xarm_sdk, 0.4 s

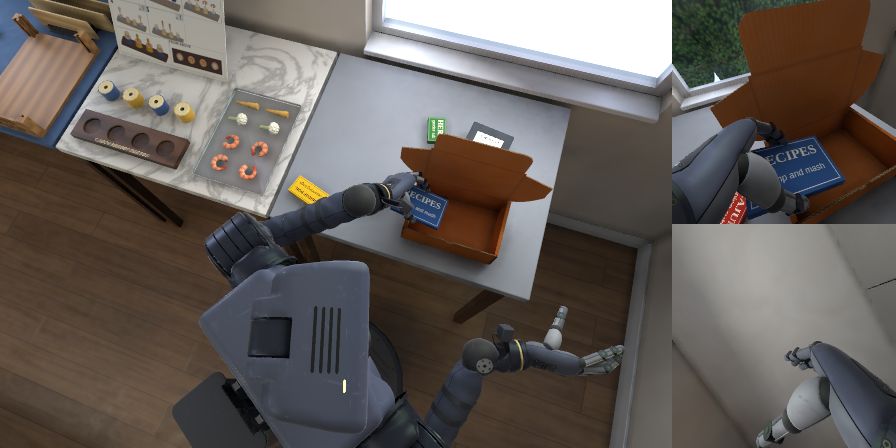R 498 -300 1090, 98 -3 -18, 3 -95 31, 96, tips 15 -12 123, 21 106 124, 4 106 125, -13 107 122, -28 104 102. L 477 151 978, 26 -42 -87, -90 -42 -7, 76, tips 17 1 125, 23 -87 126, 5 -94 126, -10 -43 56, -22 -42 51. Base. Camera 94 -93 2010, 17 31 -94, 77 -64 -7
right.set_servo_cartesian([497.8, -300.2, 1090.4, 119.8, -69.3, 60.2])
right.set_gripper_position(850)
right.move_thumb(15.0, -12.1, 123.1)
right.move_index(21.1, 105.7, 124.2)
right.move_middle(4.0, 106.3, 125.3)
right.move_ring(-12.5, 106.7, 121.6)
right.move_little(-28.1, 104.4, 102.2)
left.set_servo_cartesian([476.5, 151.0, 977.6, -175.6, -29.3, -67.1])
left.set_gripper_position(671)
left.move_thumb(17.4, 0.5, 124.8)
left.move_index(23.1, -86.8, 125.6)
left.move_middle(5.4, -93.7, 125.5)
left.move_ring(-10.0, -43.1, 55.8)
left.move_little(-21.9, -41.9, 51.1)
base.move(0.0, 0.0, 0.0)

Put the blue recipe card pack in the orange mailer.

right.set_servo_cartesian([497.7, -300.3, 1090.4, 119.6, -69.3, 60.5])
right.move_thumb(14.9, -12.0, 123.1)
right.move_index(21.1, 105.6, 124.3)
right.move_ring(-12.6, 106.7, 121.6)
left.set_servo_cartesian([535.6, 69.8, 973.3, -175.4, -28.2, -63.0])
left.set_gripper_position(537)
left.move_thumb(17.3, -19.5, 124.8)
left.move_index(22.1, -81.8, 125.6)
left.move_middle(6.3, -79.8, 124.5)
left.move_ring(-10.1, -43.4, 55.6)
left.move_little(-21.5, -41.9, 51.1)
